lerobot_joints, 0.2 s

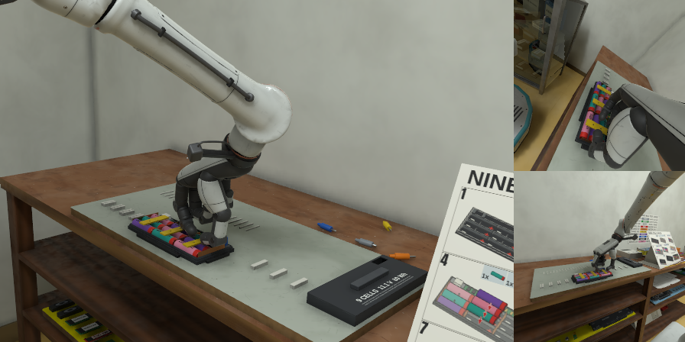R joints 21 17 106 15 83 -141, 535 -47 37, -1 0 -100, 21 98 0, 11, tips 24 43 154, 25 90 156, 9 61 105, -14 57 93, -31 56 82. Torso joints 372. Base. Camera -110 -701 437, 74 61 -28, 64 -76 5
{"j1.pos": 21.2, "j2.pos": 16.8, "j3.pos": 106.3, "j4.pos": 15.5, "j5.pos": 82.6, "j6.pos": -141.0, "grip.pos": 8, "thumb_x.pos": 23.8, "thumb_y.pos": 43.4, "thumb_z.pos": 154.3, "index_x.pos": 24.9, "index_y.pos": 89.8, "index_z.pos": 156.3, "middle_x.pos": 9.0, "middle_y.pos": 61.5, "middle_z.pos": 105.0, "ring_x.pos": -14.3, "ring_y.pos": 57.1, "ring_z.pos": 93.2, "little_x.pos": -30.6, "little_y.pos": 56.4, "little_z.pos": 82.1, "t1.pos": 372.2, "forward.pos": 0.0, "left.pos": 0.0, "turn_left.pos": 0.0}

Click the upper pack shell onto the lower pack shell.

{"j1.pos": 21.2, "j2.pos": 15.8, "j3.pos": 105.4, "j4.pos": 14.4, "j5.pos": 84.4, "j6.pos": -140.4, "grip.pos": 8, "thumb_x.pos": 23.9, "thumb_y.pos": 43.5, "thumb_z.pos": 154.3, "index_x.pos": 24.9, "index_y.pos": 88.9, "index_z.pos": 156.1, "middle_x.pos": 8.8, "middle_y.pos": 61.8, "middle_z.pos": 104.9, "ring_x.pos": -14.3, "ring_y.pos": 57.1, "ring_z.pos": 93.7, "little_x.pos": -30.7, "little_y.pos": 56.4, "little_z.pos": 83.5, "t1.pos": 372.3, "forward.pos": 0.0, "left.pos": 0.0, "turn_left.pos": 0.0}
